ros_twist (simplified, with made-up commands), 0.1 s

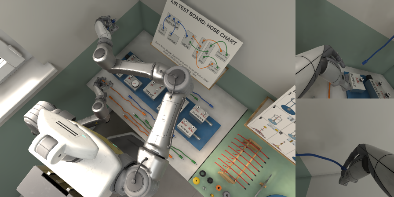R 602 295 1209, 90 5 -43, 16 89 43, 0, tips 18 40 122, 19 62 123, 7 49 68, -11 47 60. L 418 302 846, 88 2 -48, 2 -100 0, 11, tips 17 -31 122, 18 -71 124, 7 -47 80, -11 -44 71. Base. Camera 182 -265 2036, 22 23 -95, 56 -83 -7

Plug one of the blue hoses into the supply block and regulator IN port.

right_twist: {linear: {x: 0.000, y: 0.000, z: 0.000}, angular: {x: 0.00, y: 0.00, z: 0.00}}
right_gripper: {position: 0.000}
right_thumb: {thumb_x: 0.000, thumb_y: 0.000, thumb_z: 0.000}
right_index: {index_x: 0.000, index_y: 0.000, index_z: 0.000}
right_middle: {middle_x: 0.000, middle_y: 0.000, middle_z: 0.000}
right_ring: {ring_x: 0.000, ring_y: 0.000, ring_z: 0.000}
left_twist: {linear: {x: 0.000, y: 0.000, z: 0.000}, angular: {x: 0.00, y: 0.00, z: 0.00}}
left_gripper: {position: 0.011}
left_thumb: {thumb_x: 0.000, thumb_y: 0.000, thumb_z: 0.000}
left_index: {index_x: 0.000, index_y: 0.000, index_z: 0.000}
left_middle: {middle_x: 0.000, middle_y: 0.000, middle_z: 0.000}
left_ring: {ring_x: 0.000, ring_y: 0.000, ring_z: 0.000}
cmd_vel: {linear: {x: 0.000, y: 0.000}, angular: {z: 0.00}}
